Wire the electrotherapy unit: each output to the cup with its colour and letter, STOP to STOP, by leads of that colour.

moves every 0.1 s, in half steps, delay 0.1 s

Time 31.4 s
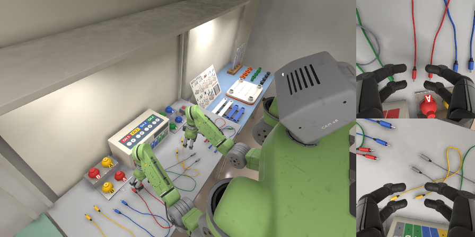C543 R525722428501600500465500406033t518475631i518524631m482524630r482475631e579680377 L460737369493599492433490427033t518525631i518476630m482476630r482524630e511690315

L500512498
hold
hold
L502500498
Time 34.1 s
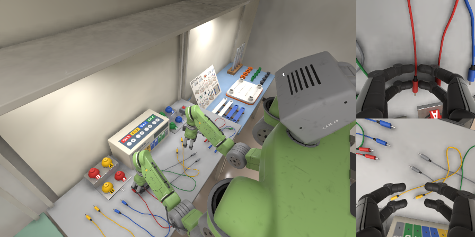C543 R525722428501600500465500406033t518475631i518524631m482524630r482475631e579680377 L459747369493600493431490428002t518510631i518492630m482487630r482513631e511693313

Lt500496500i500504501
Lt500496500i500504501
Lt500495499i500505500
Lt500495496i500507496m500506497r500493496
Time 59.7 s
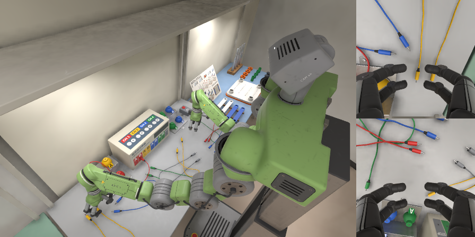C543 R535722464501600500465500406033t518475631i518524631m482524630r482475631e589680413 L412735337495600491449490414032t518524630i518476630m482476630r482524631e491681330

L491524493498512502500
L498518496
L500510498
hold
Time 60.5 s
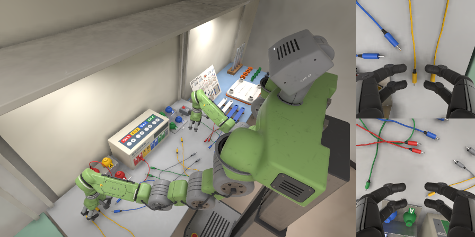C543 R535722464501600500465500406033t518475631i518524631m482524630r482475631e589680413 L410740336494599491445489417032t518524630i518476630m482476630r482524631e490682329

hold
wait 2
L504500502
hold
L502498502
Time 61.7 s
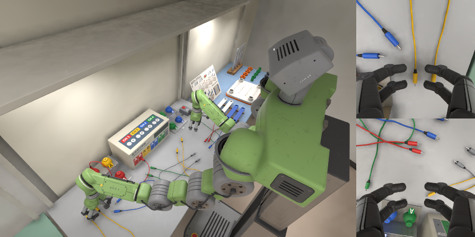C543 R535722464501600500465500406033t518475631i518524631m482524630r482475631e589680413 L410743336495599491445490417027t518521631i518477630m482478630r482522631e489683329

L502528496500500500500i500505500m500505500r500495500
L502514498t500499500i500505500m500505500r500495500
Lt500499500i500504501r500495500
Lt500498500i500504501m500504501r500495500
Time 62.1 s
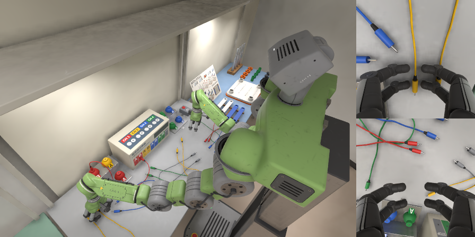C543 R535722464501600500465500406033t518475631i518524631m482524630r482475631e589680413 L409747336495600492445490417018t518517630i518483630m482483630r482517631e489683329

Lt500497500i500504501m500504501r500495500
Lt500496500i500504501m500504501r500495500
Lt500496500i500504501m500504501r500495500
Lt500496500i500504501m500499501r500500499
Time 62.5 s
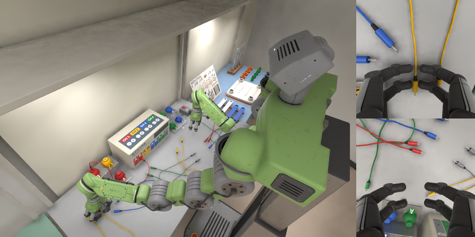C543 R535722464501600500465500406033t518475631i518524631m482524630r482475631e589680413 L409747336494599492445490417009t518513631i518488630m482488630r482512631e489683329

Lt500496500i500504500r500500499
Lt500496500i500505500
Lt500496500i500505501
Lt500496500i500504501m500499501
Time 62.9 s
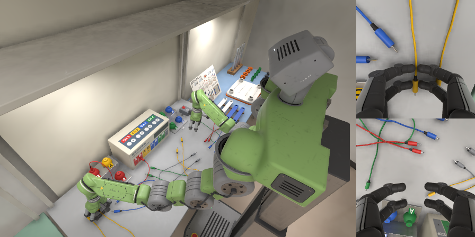C543 R535722464501600500465500406033t518475631i518524631m482524630r482475631e589680413 L409747336494599492445490417001t518509631i518492630m482487630r482513631e489683329

Lt500496500i500505500
Lt500500499i500501500
Lt500492494i500512492m500512494r500487493
Lt500484487i500523482m500523485r500477484
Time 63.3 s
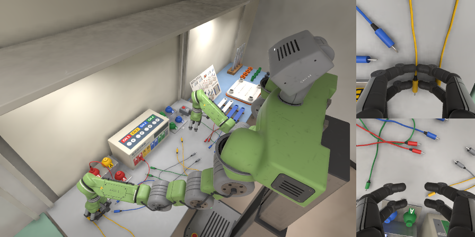C543 R535722464501600500465500406033t518475631i518524631m482524630r482475631e589680413 L409747336494599492445490417000t518508632i518494631m482487630r482513631e489683329

Lt500479482i500529474m500529477r500471476
Lm500527479r500472478
Lt500480484i500529475m500527479
L504498498
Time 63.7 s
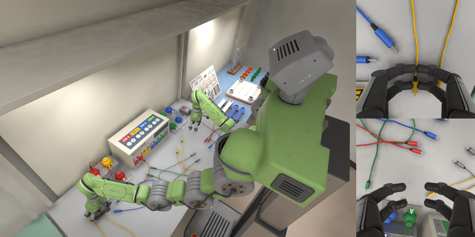C543 R535722464501600500465500406033t518475631i518524631m482524630r482475631e589680413 L409748336495599491445490417000t518507630i518494630m482489629r482510629e489683329

L504480498
L502458500
L502440504500496500500
L507434505498494498500
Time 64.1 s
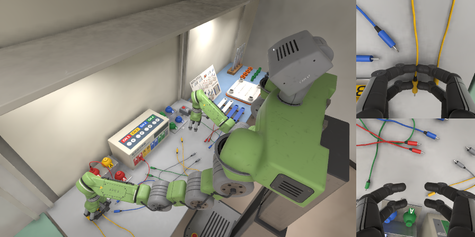C543 R535722464501600500465500406033t518475631i518524631m482524630r482475631e589680413 L409744336495599491445490417000t518507631i518494630m482489629r482510629e489683329

L511434507496494496500
L516440512496494496500
L534450530494494499500
L558460550492496497500
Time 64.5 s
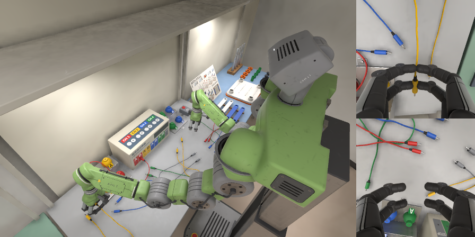C543 R535722464501600500465500406033t518475631i518524631m482524630r482475631e589680413 L411730337496599489449489415000t518507631i518494630m482489629r482510629e489680331

L580474567490496497500
L594484582488498497500e555516538
Re498502502 L601494587486500500500e561506537
L601498589484500502500
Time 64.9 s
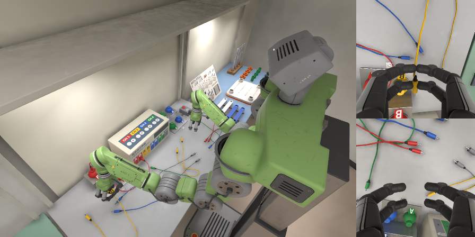C543 R535722464501600500465500406033t518475631i518524631m482524630r482475631e589680413 L429724353497598480451481415000t518507631i518494630m482489629r482510629e503682339

L603502589482502504500
L603504587483504506500
L603502587485508510500
L603504587487510512500
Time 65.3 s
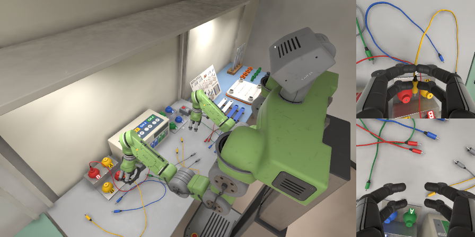C543 R535722464501600500465500406033t518475631i518524631m482524630r482475631e589680413 L448724369492595469450470419000t518507631i518494630m482489629r482510629e513682344

L603512587487512514500
L596522581489512513500
L578532565493512513500
L558540552497508510500
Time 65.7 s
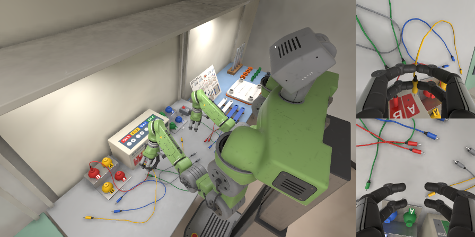C543 R535722464501600500465500406033t518475631i518524631m482524630r482475631e589680413 L469726387480590462448457426000t518507631i518494630m482489629r482510629e525682349

L533540542499502508500
L509536539499498506500
L483526542
L467516544500500502500
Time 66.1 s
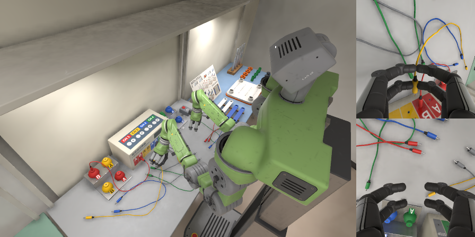C543 R535722464501600500465500406033t518475631i518524631m482524630r482475631e589680413 L476734398472587460449451429000t518507631i518494630m482489629r482510629e528684354

L466506534
L472500521502500502500
L483498510
L490496503
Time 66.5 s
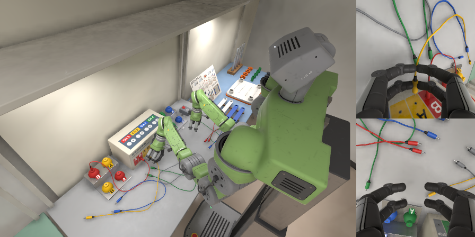C543 R535722465501600500465500406033t518475631i518524631m482524630r482475631e589680413 L469737406471587459450450429000t518507631i518494630m482489629r482510629e522681363

L496498498
hold
hold
hold
hold
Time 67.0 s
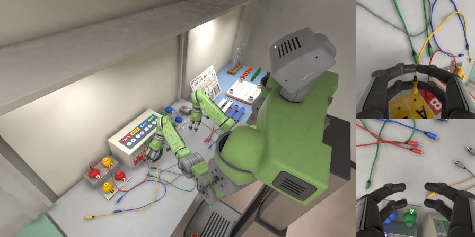C543 R535722464501600500465500406033t518475631i518524631m482524630r482475631e589680413 L468736406471587460450450429000t518507631i518494630m482489629r482510629e522681363

hold
hold
hold
L500500496
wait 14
L493496505
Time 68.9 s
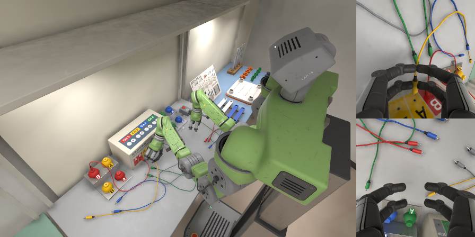C543 R535722464501600500465500406033t518475631i518524631m482524630r482475631e589680413 L468737406471587460450450429000t518507631i518494630m482489629r482510629e522681363

L483496512
L481496512
L483498510
L483498510
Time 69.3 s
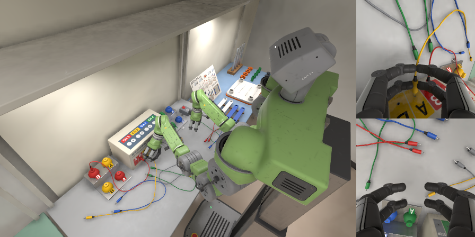C543 R535722464501600500465500406033t518475631i518524631m482524630r482475631e589680413 L465736408471587459450450429000t518507631i518494630m482489629r482510629e520680366

L483496510
L485496510500500502500
L485496510
hold
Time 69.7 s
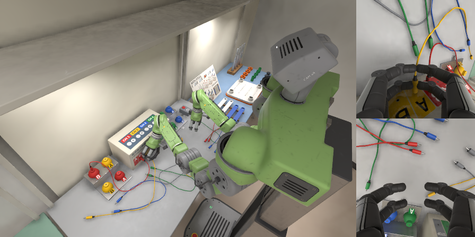C543 R536721464500600500465500406033t518475631i518524631m482524630r482475631e589680413 L463736410471587459450450429000t518507631i518494630m482489629r482510629e518678368

L493498505
hold
hold
L498498500
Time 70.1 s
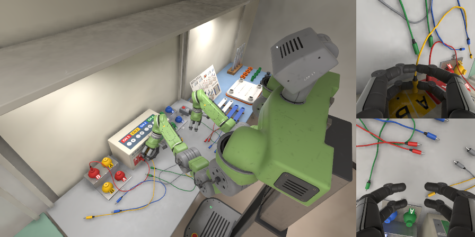C543 R535721464500600500465500406033t518475631i518524631m482524630r482475631e589680413 L462736410470586459450450429000t518507631i518494630m482489629r482510629e518678369

L504498496
L504498496
hold
hold
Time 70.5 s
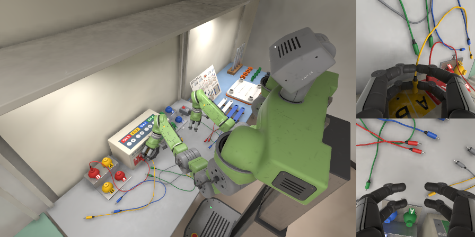C543 R535722465501600500465500406033t518475631i518524631m482524630r482475631e589680413 L462736410471587459450450429000t518507631i518494630m482489629r482510629e518678368

L500498498m500527480r500473479
L498498500t500488489i500519484m500519487r500481487
Lt500504498i500499496m500502497r500499497
L500498500t500515500i500483500m500488501r500513501
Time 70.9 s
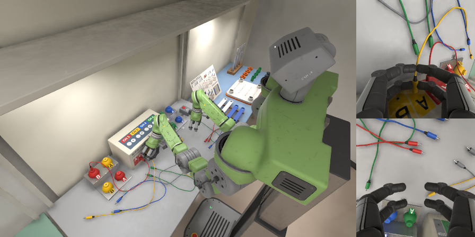C543 R535722464500600500465500406033t518475631i518524631m482524630r482475631e589680413 L462736410471587459450450429000t518507631i518494630m482489629r482510629e518678368

Lt500518502i500480501m500486502r500516502
L504494500t500516502i500480502m500485502r500516502
L514478500t500507501i500491501m500492501r500508501
L524462499t500501500i500498500m500498500r500502500
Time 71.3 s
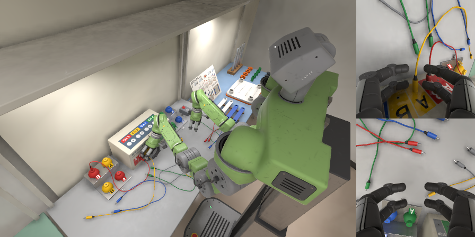C543 R535722464501600500465500406033t518475631i518524631m482524630r482475631e589680413 L463736410471587459450450429033t518525631i518476630m482476630r482525631e519678368

L524450481502498498500t500498499r500499500
L519450459502496496500
L507464441504492496500r500499500
L494482430505490493500
